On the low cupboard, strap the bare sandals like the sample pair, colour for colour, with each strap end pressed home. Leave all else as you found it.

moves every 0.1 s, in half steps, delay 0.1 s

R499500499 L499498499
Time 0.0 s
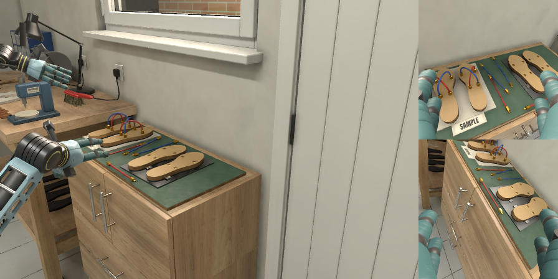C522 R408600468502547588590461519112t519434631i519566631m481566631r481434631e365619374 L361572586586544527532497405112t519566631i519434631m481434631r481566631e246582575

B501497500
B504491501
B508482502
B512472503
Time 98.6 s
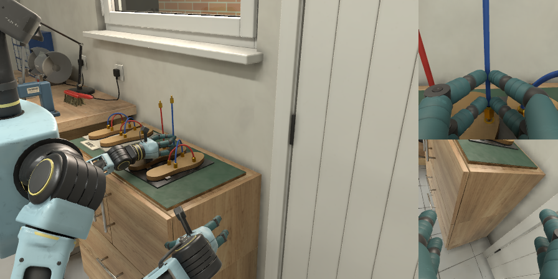C522 R487632423497548588589462524112t519434631i519566631m481566631r481434631e426624335 L460628565575500566566503425001t518508632i519491632m481492632r481509633e356637486

hold
hold
hold
hold
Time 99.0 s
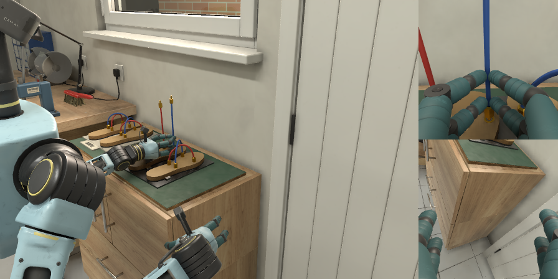C522 R487632423497548588589462524112t519434631i519566631m481566631r481434631e426624335 L460628565575500566566503425001t518508632i519491632m481492632r481509633e356637486

L500520503
L502530504
L502534504
L500534506
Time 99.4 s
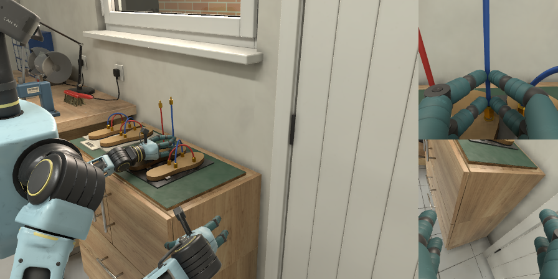C522 R487632423497548588589462524112t519434631i519566631m481566631r481434631e426624335 L460629564576499566566503425001t518508632i519491632m481492632r481509633e356638485

L500532506
L501532508
hold
hold
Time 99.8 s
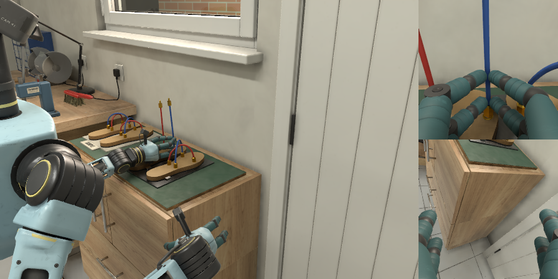C522 R487632422497547588589462524112t519434631i519566631m481566631r481434631e426624335 L460630564576498565565503424001t518508632i519491632m481492632r481509633e357638484

hold
hold
hold
L502530510
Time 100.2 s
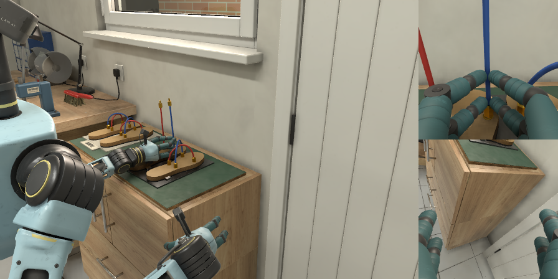C522 R487632422497547588589462524112t519434631i519566631m481566631r481434631e426624335 L460630564576498565565503424001t518508632i519491632m481492632r481509633e357638484

L502530513
L502532513
L501528511
hold
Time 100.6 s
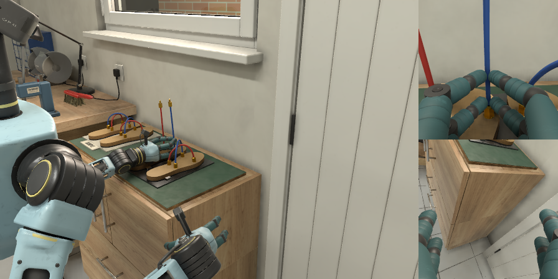C522 R487632422497547588589462524112t519434631i519566631m481566631r481434631e426624335 L460631565576499565565503424001t518508632i519491632m481492632r481510633e357638484

hold
hold
L501526508
L499512507
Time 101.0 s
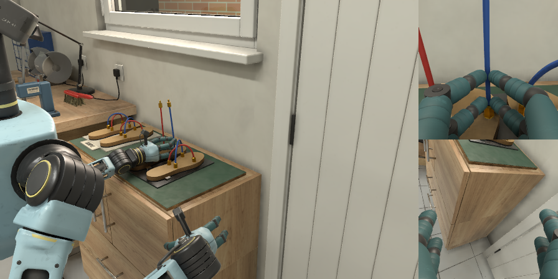C522 R487632422497547588589462524112t519434631i519566631m481566631r481434631e426624335 L460631565576498565565503424001t518508632i519491632m481492632r481510633e357638484

L499498504496498504500e487496512
L497492503e485496514
L497490503e489496512
hold
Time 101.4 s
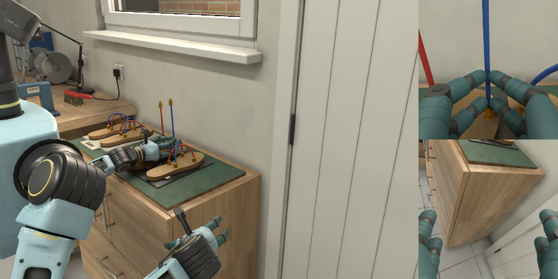C522 R487632423497548588589462524112t519434631i519566631m481566631r481434631e426624335 L460630565575501566566503425001t518508632i519491632m481492632r481510633e356637486

hold
L497494503
hold
hold
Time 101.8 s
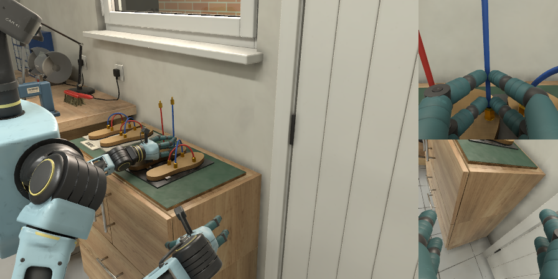C522 R488632423497548588589462524112t519434631i519566631m481566631r481434631e426624335 L460630565575502566566503425001t518508632i519491632m481492632r481510633e355637487

hold
Lt501461468
Lt501466474i500546458m500545457r500453456
Lt500484489i500526482m500525482r500473481
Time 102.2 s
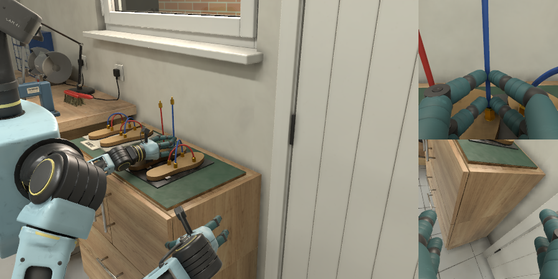C522 R487632423497548588589462524112t519434631i519566631m481566631r481434631e426624335 L460630565575502566566503425001t518508632i519491632m481492632r481510633e355637487

Lt500504498i500500497m500499497r500499496
Lt500508499i500492499m500491499r500507498
Lt500509500i500491500m500490499r500508499
Li500492501m500491501r500507500
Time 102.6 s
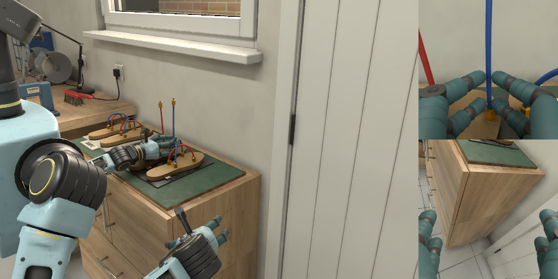C522 R487632423497548588589462524112t519434631i519566631m481566631r481434631e426624335 L460629566575501566566503425009t518513630i519488630m481488630r481513631e355637487

Lt500502501i500497501m500497501r500503501
hold
Lm500501500r500499500
Li500501500
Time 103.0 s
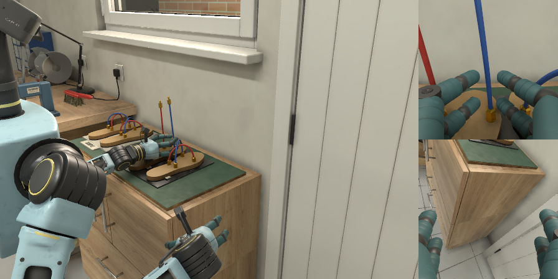C522 R487632423497548588589462524112t519434631i519566631m481566631r481434631e426624335 L460629566575501566566503425018t518517631i519483631m481483631r481518631e355637487

L488494489
L476488479
L460470470499498501500
L450452463495496503500t500502500i500498500m500498500r500502500
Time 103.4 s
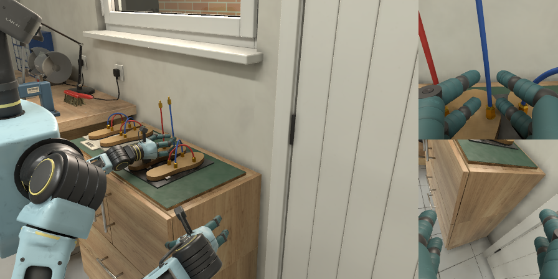C522 R487632423497548588589462524112t519434631i519566631m481566631r481434631e426624335 L458628564575502566566503425017t518517632i519483631m481483631r481517631e354637486

L445424465486492509500t500506500i500494500m500494500r500506500
L449400471478490515500e458474551
L455388479470486522500r500504500e489468576
L464390487466484526500e528466586
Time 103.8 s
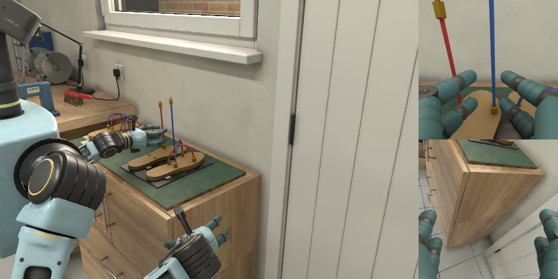C522 R487632423497548588589462524112t519434631i519566631m481566631r481434631e426624335 L449615559571511569570501428027t518522632i519479631m481479631r481522631e345635488

L473396495465482528500e563466588
L479404500466482529500e590460588
L485412505465482528500e604450584
L488420511465484528500
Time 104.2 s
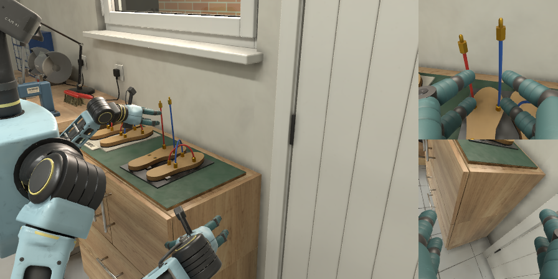C522 R487632423497548588589462524112t519434631i519566631m481566631r481434631e426624335 L444599558560536571577498436029t518523632i519477631m481478631r481523631e353630502

L491430516465482528500
L494440519465482528500
L497452524466482526500
L502464528470484524500
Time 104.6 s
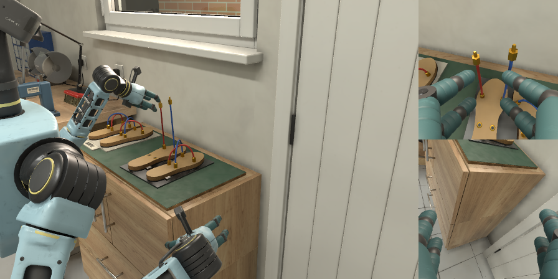C522 R487633423497548588589462524112t519434631i519566631m481566631r481434631e426624335 L443588561546558567583499444029t518523632i519477631m481478631r481523631e371619515

L503476524478488518500
L502486513488494511500
hold
hold
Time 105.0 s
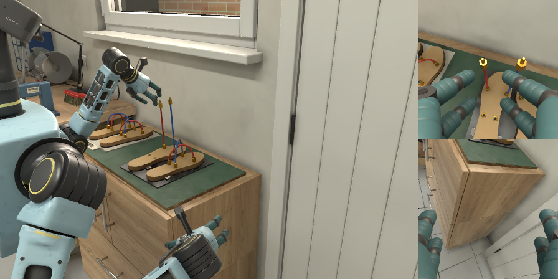C522 R487633423497548588589462524112t519434631i519566631m481566631r481434631e426624335 L443585565535570562586501450029t518523632i519477631m481478631r481523631e381609520

hold
hold
L501512517498500496500
L505526534495500493500
L511538547494498492500
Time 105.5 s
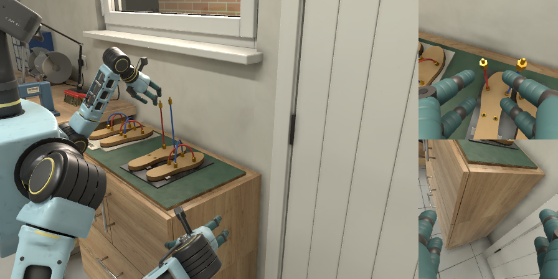C522 R487632423497548588589462524112t519434631i519566631m481566631r481434631e426624335 L444585565536571561586500450029t518523632i519477631m481478631r481523631e381608520

L517544553495498490500
L522544551
L524538545
L521530537
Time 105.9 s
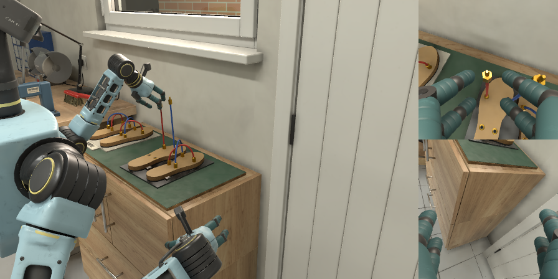C522 R487632423497548588589462524112t519434631i519566631m481566631r481434631e426624335 L446592574538571559587494450029t518523632i519477631m481478631r481523631e380610519

L519522530
L512512519
hold
hold
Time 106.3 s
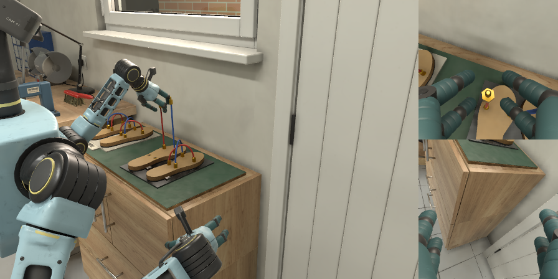C522 R487632423497548588589462524112t519434631i519566631m481566631r481434631e426624335 L450597580538571559587494451029t518523632i519477631m481478631r481523631e381610519

hold
hold
hold
L499498501499502499500t500496500i500503500m500502500r500498500
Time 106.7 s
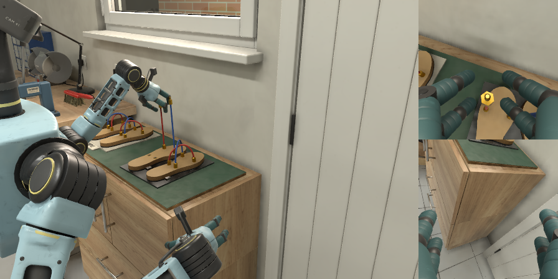C522 R487632423497548588589462524112t519434631i519566631m481566631r481434631e426624335 L450597580539571559587494451029t518523632i519477631m481478631r481523631e381610519

L499496501t500494500i500505500m500505500r500495500e495496506
L499496501500502497500t500494500i500505500
Lt500494500i500505500m500505500r500495500
Lt500494500i500505500m500505500r500495500
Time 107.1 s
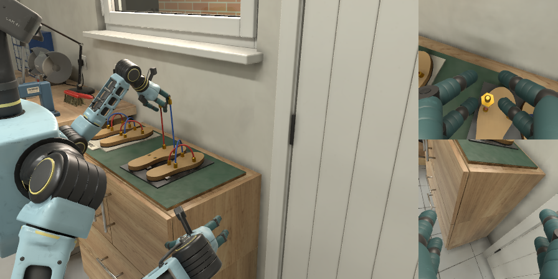C522 R487633423497548588589462524112t519434631i519566631m481566631r481434631e426624335 L450597580540571559586493450020t518518632i519481631m481481631r481519631e381610519

L499498499499500499500t500494500i500505500m500505500r500495500
Lt500494499i500505500m500505500r500495500
Lt500494499i500505500m500505500r500495500
Lt500494500i500505500m500505500r500495500
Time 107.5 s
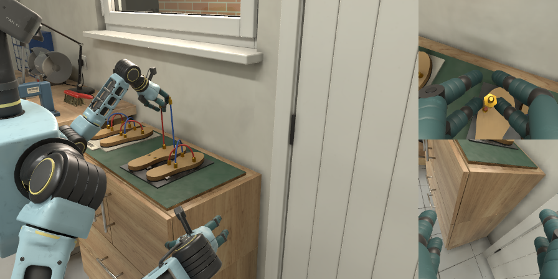C522 R487632423497548588589462524112t519434631i519566631m481566631r481434631e426624335 L450596580540570558586492450008t518511631i519487631m481487631r481514631e380610519

L497500497503500500500i500505500m500505500r500495500
L493500481511498496500t500495500i500505500m500505500r500495500
L488504462522494490500t500494500i500506500m500506500r500494500
L482508444528490487500i500506499m500507499r500494499
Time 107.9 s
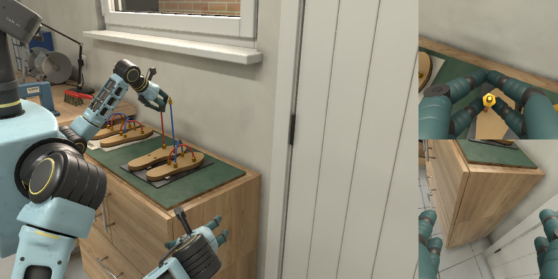C522 R487632423497548588589462524112t519434631i519566631m481566631r481434631e426624335 L450596580541569560586493450000t518505632i519491632m481490632r481510632e380611519

L480516435529488488500i500508499m500503499r500497499
L481526427522484493500t501495498i500506498m500506498r500494498
L483540423511480499500t501491495i500513494m500513494r500487494
L484552427504476504500t500487493i500519490m500520491r500481491
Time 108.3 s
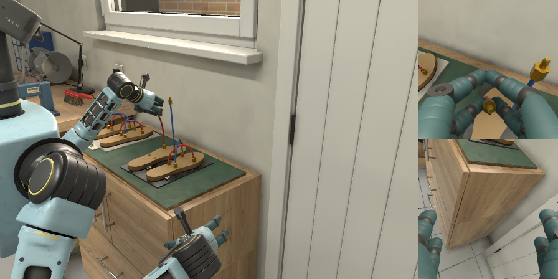C522 R487632423497548588589462524112t519434631i519566631m481566631r481434631e426624335 L447598570540556572589495455000t518504633i519491633m481490633r481510633e373620513

L486564434502474507500t500484491i500524486m500524487r500476487e492528466
L490576448499476507500i500524487e490526469
L492584466499478507500m500524487e488524471
L498582490498486506500e487520475
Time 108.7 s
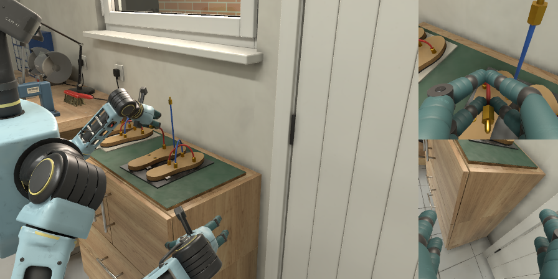C522 R487633423497548588589462524112t519434631i519566631m481566631r481434631e426624335 L445608559528555578594498467000t518502632i519492633m481491633r481510632e371626507

L503574508497492503500e486514482
L506560521
L506544527
L503526521r500477488
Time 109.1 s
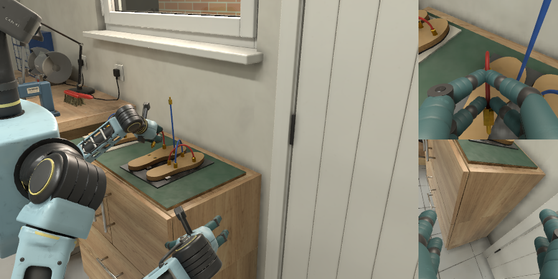C522 R487632423497548588589462524112t519434631i519566631m481566631r481434631e426624335 L445621559522557579596500473000t518502632i519492633m481491633r481509632e369628503

hold
hold
hold
hold
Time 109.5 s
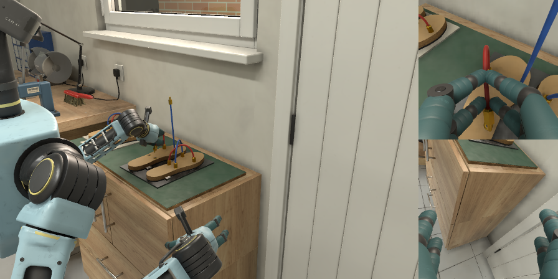C522 R487633423497548588589462524112t519434631i519566631m481566631r481434631e426624335 L446624562522557579596500473000t518502632i519492633m481491633r481509632e368629503

L497500497514500496500t500481489i500529483m500529483r500472484
L497502495525500493500t500471479i500542465m500543466r500458467
L497504492536500489500t500464468i500549447m500550447r500451449
L495504490540500488500t500464468i500550446m500550446r500450448
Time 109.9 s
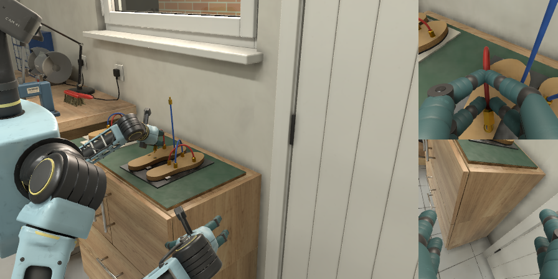C522 R487633423497548588589462524112t519434631i519566631m481566631r481434631e426624335 L446624561523550584596500474000t518501631i519492633m481491632r481509632e366629502

L496504489542500489500m500550446e458508490
L496504489542500489500i500550445e461506492
L495504490542500489500e466504494
L497504492540500488500e471504493
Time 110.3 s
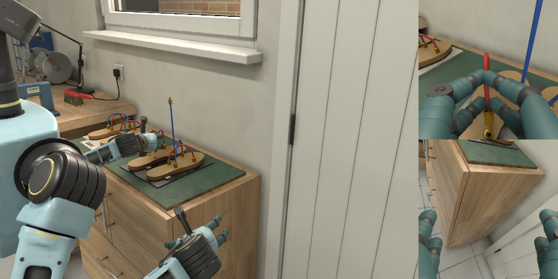C522 R487633423497548588589462524112t519434631i519566631m481566631r481434631e426624335 L445624560525526593597500474000t518500630i519492633m481491632r481509632e359631500

L498504493529502491500
hold
hold
hold
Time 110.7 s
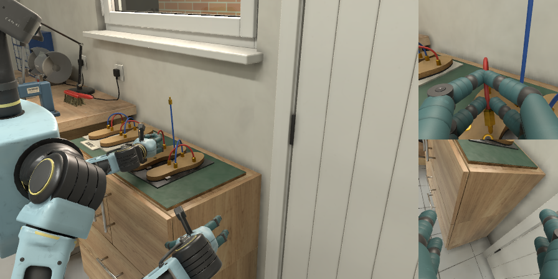C522 R487632423497548588589462524112t519434631i519566631m481566631r481434631e426624335 L445625559527511596596500473000t518500630i519492633m481491632r481509632e356632499

hold
hold
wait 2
L496506502
L493514505e496508486
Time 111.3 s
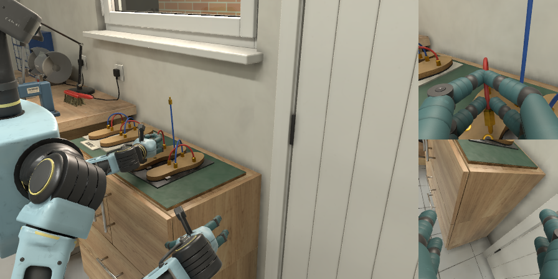C522 R487632423497548588589462524112t519434631i519566631m481566631r481434631e426624335 L445625559527510596596500473000t518500630i519492633m481491632r481509632e356632499

L492518503e497510479
L493518502e499512477
L496518499
L498516496
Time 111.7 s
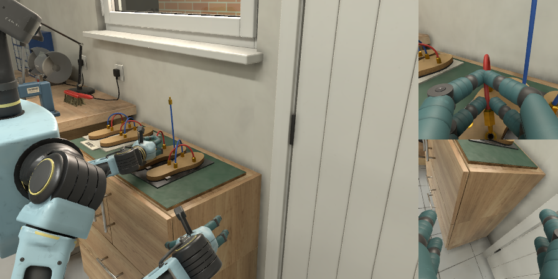C522 R487632423497548588589462524112t519434631i519566631m481566631r481434631e426624335 L445627560527510596596500473000t518500630i519492633m481491632r481509632e355633497

L498510490
L498504485
L497502482
L496502480
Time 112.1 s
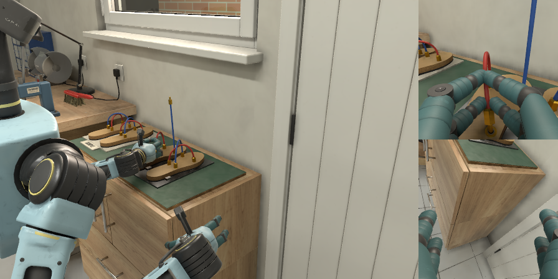C522 R487632423497548588589462524112t519434631i519566631m481566631r481434631e426624335 L445629559527510596596500473000t518500630i519492633m481491632r481509632e355634495

L496502480
L496504480
L497506482
L497506482
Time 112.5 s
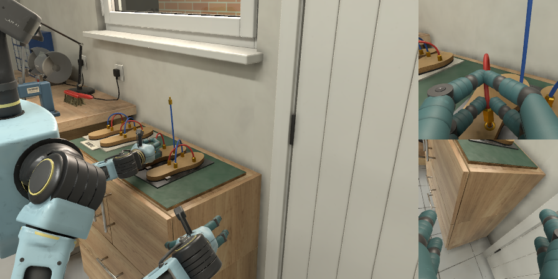C522 R487632423497548588589462524112t519434631i519566631m481566631r481434631e426624335 L444628556527509596596500473000t518500630i519492633m481491632r481509632e354634494

hold
hold
hold
L500508494
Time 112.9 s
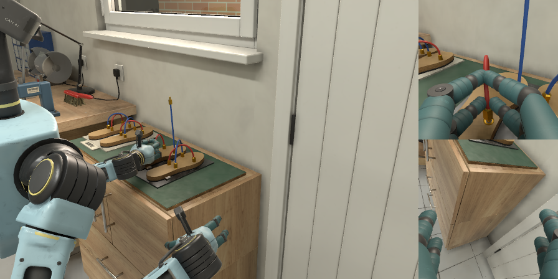C522 R487632423497548588589462524112t519434631i519566631m481566631r481434631e426624335 L444628555527509596596500473000t518500630i519492633m481491632r481508632e354634494

hold
hold
hold
L500506494
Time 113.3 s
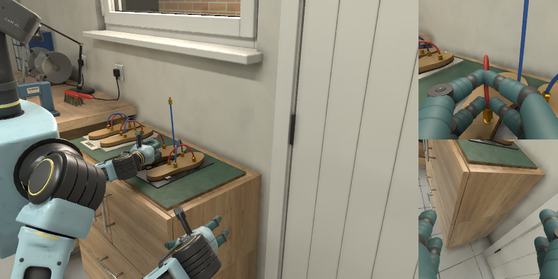C522 R487632423497548588589462524112t519434631i519566631m481566631r481434631e426624335 L444628554527509596596500473000t518500630i519492633m481491632r481508632e354634494

L501508493
L502518494
L501530496
L500534497
